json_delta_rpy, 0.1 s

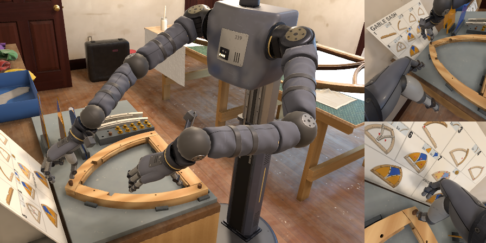R 748 -115 86, 3 -2 -100, 92 -39 4, 42, tips 15 19 125, 24 75 126, 6 75 125, -10 41 66, -21 39 59. L 612 197 194, -30 -22 -93, -66 75 4, 96, tips 15 12 123, 21 -106 124, 4 -106 125, -13 -107 122, -28 -104 102. Base. Camera 1055 768 761, -60 -65 -47, -75 66 3

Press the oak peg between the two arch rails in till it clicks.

{"right": {"position": {"x": 1.1, "y": -0.2, "z": -1.0}, "rotation": {"roll": 0.2, "pitch": 0.3, "yaw": 0.0}, "grip": 0.44}}
